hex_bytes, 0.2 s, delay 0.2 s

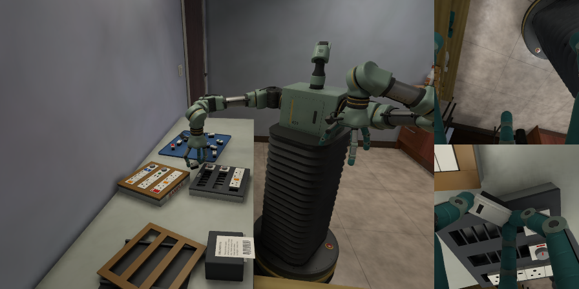R -99 565 1002, -1 100 2, 87 0 49, 29, tips 0 -48 148, 7 7 144, -5 7 145. L 428 363 715, 0 100 0, -70 0 72, 142, tips 0 82 147, 71 -41 147, -71 -41 147. Base. Camera 658, -1 43 90, 100 1 0

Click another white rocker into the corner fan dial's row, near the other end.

6F68277FC7F680F9C4E80800800800800800800800800800800800800800800800000800800800800800800800800800800800800
